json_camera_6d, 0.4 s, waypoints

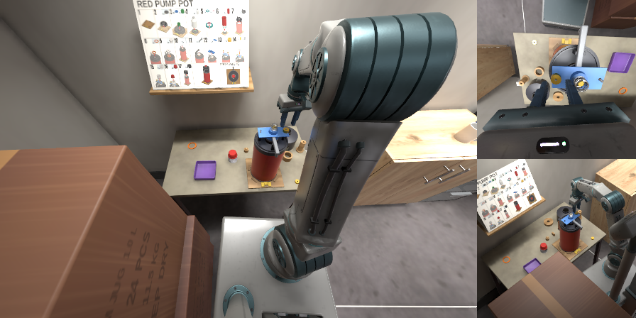R 201 -146 645, 0 59 81, -98 14 -10, 36. Base. Head 2 54. Camera 1512, 0 -58 -81
{"arm": {"position": [0.201, -0.146, 0.645], "rotation": [0.177, 0.794, -0.581, -0.984, 0.145, -0.103], "gripper": 0.036}, "base": [0.000, 0.000, 0.000], "head": [0.038, 0.948]}

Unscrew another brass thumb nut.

{"arm": {"position": [0.202, -0.127, 0.671], "rotation": [0.177, 0.794, -0.581, -0.984, 0.144, -0.102], "gripper": 0.036}, "base": [0.000, 0.000, 0.000], "head": [0.037, 0.947]}
